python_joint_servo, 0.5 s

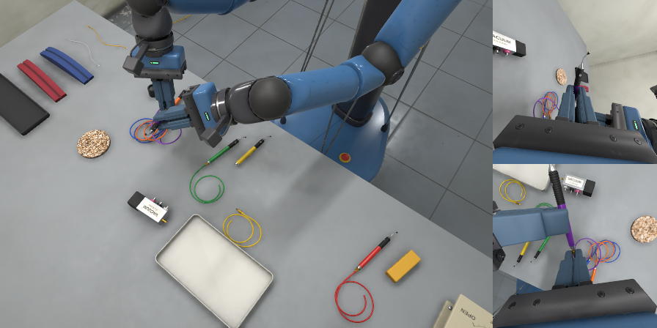R joints -13 40 81 10 -105 152, 670 -42 945, 23 22 -95, 71 -70 0, 5. L joints -7 22 91 42 -56 -160, 706 10 972, 68 -65 -34, -12 -56 82, 9. Torso joints 613. Camera 826 429 1518, -29 -38 -88, -76 65 -3
right.servo_j([-0.226, 0.704, 1.409, 0.175, -1.831, 2.645])
right.gripper.move(0.005)
left.servo_j([-0.127, 0.390, 1.589, 0.738, -0.977, -2.794])
left.gripper.move(0.009)
torso.move(0.613)

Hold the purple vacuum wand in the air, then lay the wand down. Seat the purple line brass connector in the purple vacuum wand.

right.servo_j([-0.227, 0.707, 1.414, 0.184, -1.815, 2.649])
right.gripper.move(0.000)
left.servo_j([-0.130, 0.390, 1.588, 0.747, -0.989, -2.795])
left.gripper.move(0.000)
